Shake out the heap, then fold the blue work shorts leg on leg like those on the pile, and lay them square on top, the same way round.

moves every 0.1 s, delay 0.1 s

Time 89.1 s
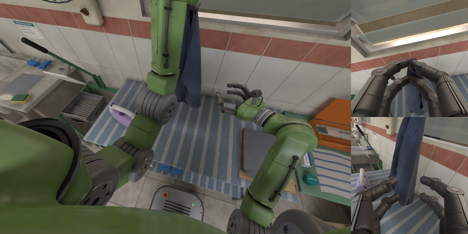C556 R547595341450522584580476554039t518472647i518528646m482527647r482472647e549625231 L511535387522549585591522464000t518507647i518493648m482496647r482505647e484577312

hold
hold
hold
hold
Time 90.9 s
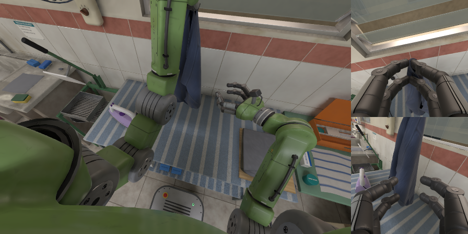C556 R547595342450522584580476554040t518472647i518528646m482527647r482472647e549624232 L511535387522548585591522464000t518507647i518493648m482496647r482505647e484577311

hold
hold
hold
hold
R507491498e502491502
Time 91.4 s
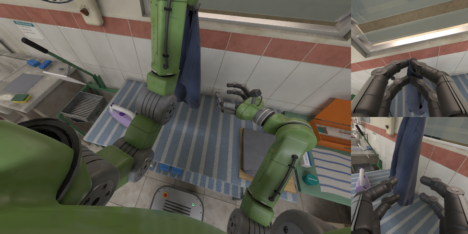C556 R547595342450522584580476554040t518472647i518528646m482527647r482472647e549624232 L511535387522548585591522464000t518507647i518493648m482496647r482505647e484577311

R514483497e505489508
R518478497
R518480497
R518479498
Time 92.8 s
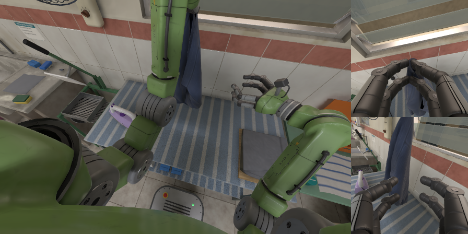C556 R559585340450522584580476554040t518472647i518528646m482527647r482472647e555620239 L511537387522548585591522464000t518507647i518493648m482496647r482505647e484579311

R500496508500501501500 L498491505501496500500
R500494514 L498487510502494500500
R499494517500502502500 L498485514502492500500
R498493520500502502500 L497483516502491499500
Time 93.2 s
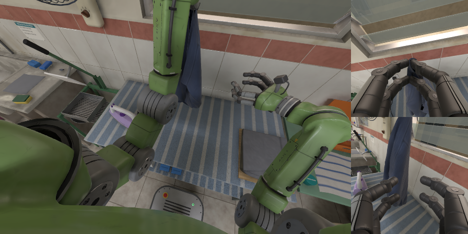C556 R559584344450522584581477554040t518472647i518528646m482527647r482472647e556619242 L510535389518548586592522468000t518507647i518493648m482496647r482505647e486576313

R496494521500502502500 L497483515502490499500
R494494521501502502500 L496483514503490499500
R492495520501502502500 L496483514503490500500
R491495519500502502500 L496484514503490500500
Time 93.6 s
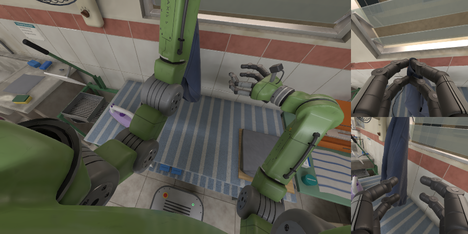C556 R558581353452520585583479552040t518472647i518528646m482527647r482472647e558618247 L509528396507546588596522481000t518507647i518493648m482496647r482505647e489570315

R489496519500502502500 L497485514503490499500
R488498519500503503500 L497487514503489499500
R486499518501503503500 L496487513503489500500
R485500516500503504500 L496489512502490500500
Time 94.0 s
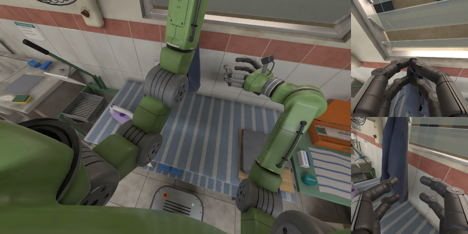C556 R554580362453518587585482550040t518472647i518528646m482527647r482472647e558617252 L508523403494544590598522496000t518507647i518492648m482496647r482505647e492563317

R483499515500503504500 L497490510502491500500
R481500514500503504500 L497492509502492500500
R479501512501503504500 L497492508503492500500
R479501511501503503500 L497493507503493500500
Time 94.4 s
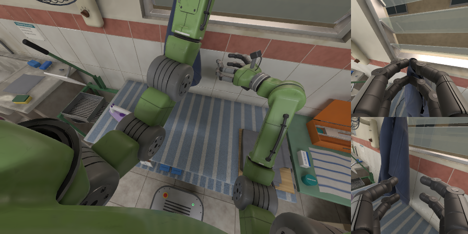C556 R548580369456516588588487546040t518472647i518528646m482527647r482472647e556617254 L507519408482542589597522510000t518507647i518492648m482496647r482505647e495558318

R479500511500503503500 L497494505502494501500
R479500510500503503500 L497494505501494501500
R478501510500503503500 L498495505502494500500
R478502509500502503500 L498495505502494500500
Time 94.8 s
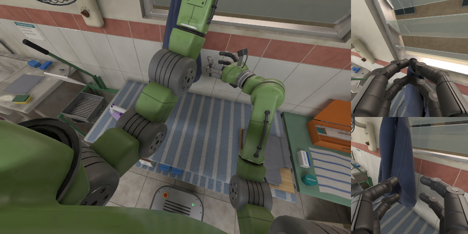C556 R540581374459514590590491542040t518472647i518528646m482527647r482472647e553617256 L506517412473540588595523519000t518507647i518492648m482496647r482505647e497554319

R478502509500502503500 L498496504502495500500
R478502508501502503500 L497495504501495500500
R477501508501502502500 L498496504501495500500
R477501508500502502500 L498496503502495500500
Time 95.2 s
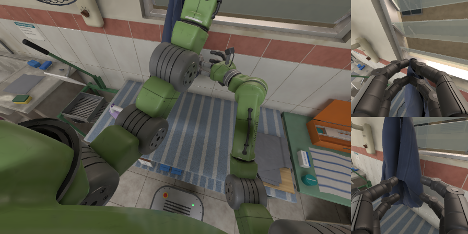C556 R531582379461512591592495539040t518472647i518528646m482527647r482472647e550617257 L505515414466538586594522527000t518507647i518492648m482496647r482505647e498550320

R477502508500502502500 L498497503502495500500
R478503507500502503500 L498496503501495500500
R479502507500502503500 L498497503501495500500
R482502505 L498497501501496500500
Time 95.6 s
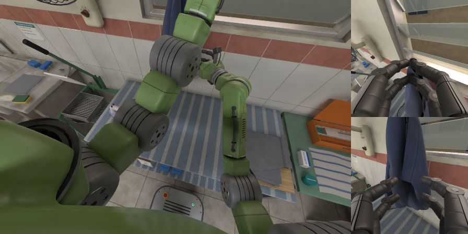C556 R522583383464511593593498537040t518472647i518528646m482527647r482472647e547617259 L504514417460537584591522535000t518507647i518492648m482496647r482505647e498546320

R486501503500501501500 L498498500
R493500501 L499498499501499500500
R497499499
hold
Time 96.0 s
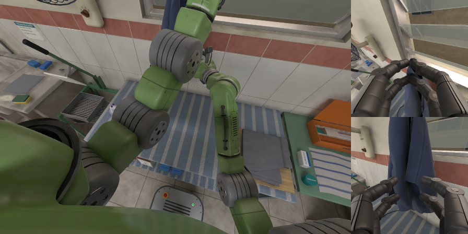C556 R516584385465510593594500535040t518472647i518528646m482527647r482472647e545617260 L504514418456536582590521538000t518507647i518492648m482496647r482505647e499544320

hold
hold
hold
R501499499
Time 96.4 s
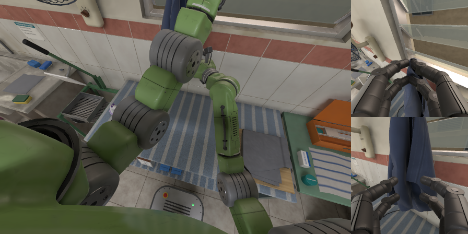C556 R516584385465510593594500535040t518472647i518528646m482527647r482472647e545617260 L504514418456536582590521538000t518507647i518492648m482496647r482505647e499544320

hold
hold
hold
hold
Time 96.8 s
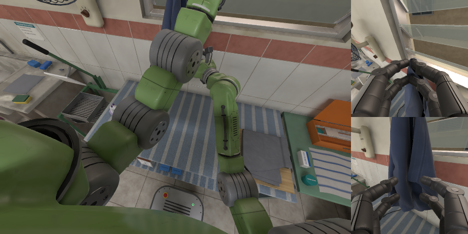C556 R517584385465510593594500535040t518472647i518528646m482527647r482472647e545617260 L504514418456536582590521538000t518507647i518492648m482496647r482505647e499544320

hold
hold
hold
R501499499501502498500 L500498498
R503499501502503496500 L501497498500501500500
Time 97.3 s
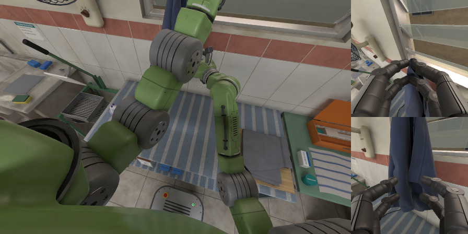C556 R517584385465510593594500535040t518472647i518528646m482527647r482472647e545617260 L504514418456536582590521538000t518507647i518492648m482496647r482505647e499544320

R505499503503505493500 L502496499500503500500
R506500504504506491500 L503495499500504500500
R505500504504507490500 L503495499500504500500
R505500504504507489500 L503495499500504500500
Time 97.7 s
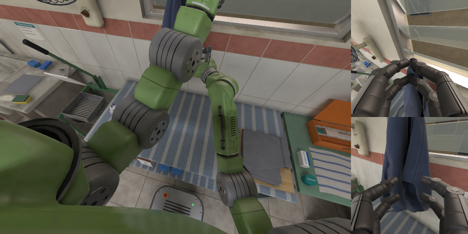C556 R519584387472510595595490529040t518472647i518528646m482527647r482472647e544617260 L505513418459536583591522535000t518507647i518492648m482496647r482505647e498543320

R505500504504508489500 L503495499501504500500
R505501504505508489500 L503495499501504500500
R505500504505507490500 L503496499500503500500
R505500505504507490500 L502495499500503500500
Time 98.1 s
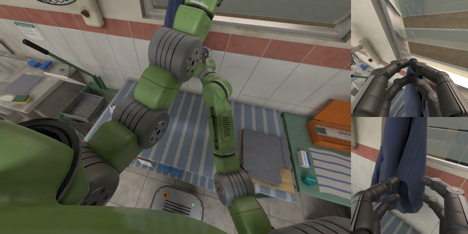C556 R521584389483507598595474518040t518472647i518528646m482527647r482472647e543618261 L507511419463536586593522530000t518507647i518492648m482496647r482505647e498543320

R504500504504507490500 L502496499500504500500
R503501504504508490500 L502496499501504500500
R502501503504508490500 L502496499501504500500
R502501503504507490500 L502496499500504500500
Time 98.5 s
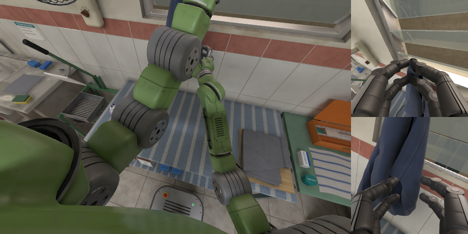C556 R524585392494504600592460507040t518472647i518528646m482527647r482472647e541619262 L508510419468536587594522526000t518507647i518492648m482496647r482505647e498543320

R502501503504507489500 L501496499500504500500
R502501503504507489500 L502495499500504500500
R501501502505508490500 L502496499501503500500
R501501502505508490500 L501496498501503500500
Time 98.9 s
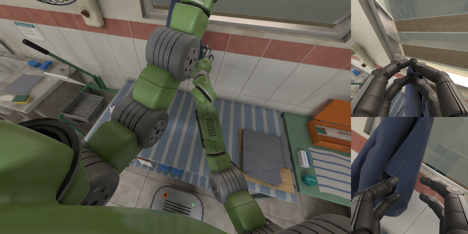C556 R525585394504498600584447495040t518472647i518528646m482527647r482472647e539620263 L509509420473537589595522520000t518507647i518492648m482496647r482505647e497543320

R501501501504507490500 L501497498500504500500
R500501501504507490500 L501496498500504500500
R500501500504507490500 L501497499500504500500
R499501499504507489500 L502498499500504499500
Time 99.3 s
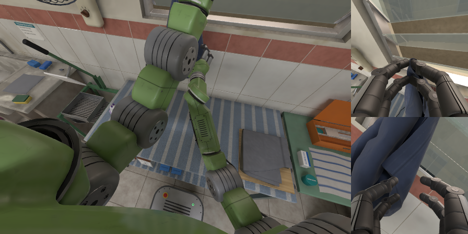C556 R526586395514491599575436484040t518472647i518528646m482527647r482472647e537622265 L510508420477536590596522516000t518507647i518492648m482496647r482505647e496543320

R499502499504507489500 L501498498
R499501499505506489500 L501498498501502500500
R499501499505506489500 L501497498
R498502499505505489500 L501498498500501500500
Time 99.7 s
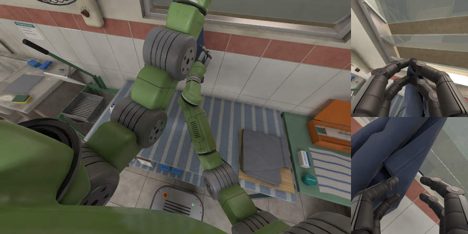C556 R526586395521483596562426473040t518472647i518528646m482527647r482472647e536625266 L511508420481536591597522512000t518507647i518492648m482496647r482505647e495543321

R498502499505505489500 L501497498
R497502499505505489500 L501498498500501500500
R497501500505506489500
R496502500505506489500 L500497498
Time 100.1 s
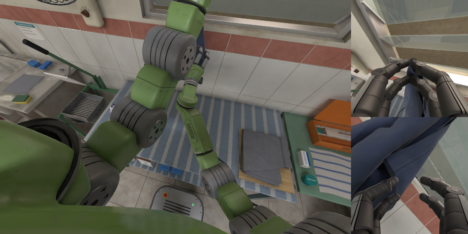C556 R525587395525473593548420464040t518472647i518528646m482527647r482472647e534627267 L511507420482537591597522510000t518507647i518492648m482496647r482505647e495543321

R496502500505506489500 L500497498500501500500
R495502500505505489500
R495502500505505489500 L501498498501501500500
R494503500505505489500 L501498498501501500500
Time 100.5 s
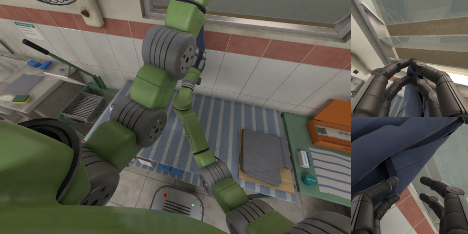C556 R523588396527462589531416455040t518472647i518528646m482527647r482472647e533629269 L511507420483537591597522509000t518507647i518492648m482496647r482505647e495542321

R493502500505505489500 L501498498
R493502500505505489500 L501498498500501500500
R493502500505506489500 L501498498
R493502500505506489500 L500498498500502500500
